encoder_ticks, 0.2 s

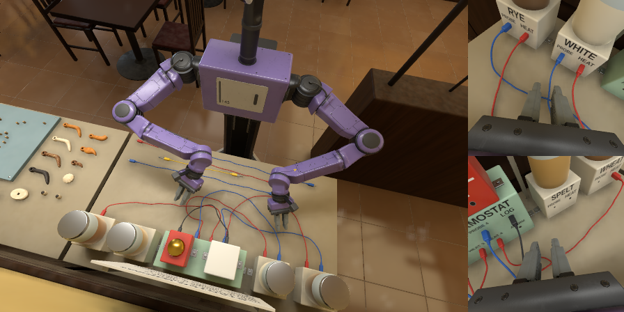R joints 71 40 91 118 -113 -118 -40, 530 -150 135, 65 -28 -70, -40 -92 0, 21. L joints 80 61 76 122 -128 -90 -54, 533 272 95, 66 27 -70, 38 -92 0, 21. Torso joints 819. Base. Camera 745 72 993, -47 -6 -88, -21 98 5
2856,2508,3088,3390,767,705,1594,21,2953,2747,2909,3434,594,1027,1436,21,819,0,0,2048

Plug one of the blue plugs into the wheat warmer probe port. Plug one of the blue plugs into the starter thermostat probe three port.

2829,2589,3079,3460,856,563,1795,21,2924,2707,2916,3489,717,778,1702,21,819,0,0,2048
